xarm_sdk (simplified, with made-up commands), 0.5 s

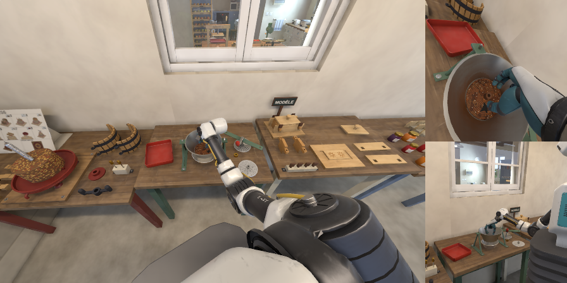R 587 -270 136, 0 0 -100, 98 18 0, 41, tips 15 19 124, 24 75 125, 7 74 125, -10 40 66, -21 39 60. Base. Head -29 47. Camera 61 -40 760, 60 -33 -73, -48 -87 0
arm.set_servo_cartesian([586.5, -270.3, 136.2, 180.0, -0.2, 100.1])
arm.set_gripper_position(360)
arm.move_thumb(15.0, 18.7, 124.2)
arm.move_index(23.5, 74.7, 125.4)
arm.move_middle(6.7, 74.0, 124.7)
arm.move_ring(-9.9, 40.2, 66.0)
arm.move_little(-21.0, 38.8, 59.7)
base.move(0.0, 0.0, 0.0)
head.move(-29.0, 46.6)

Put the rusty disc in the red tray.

arm.set_servo_cartesian([586.1, -270.9, 128.3, 179.9, -0.2, 100.1])
arm.set_gripper_position(348)
arm.move_thumb(15.1, 21.3, 124.2)
arm.move_index(23.5, 72.2, 125.4)
arm.move_middle(6.8, 71.9, 124.7)
arm.move_ring(-9.9, 40.1, 66.0)
arm.move_little(-20.6, 38.9, 59.8)
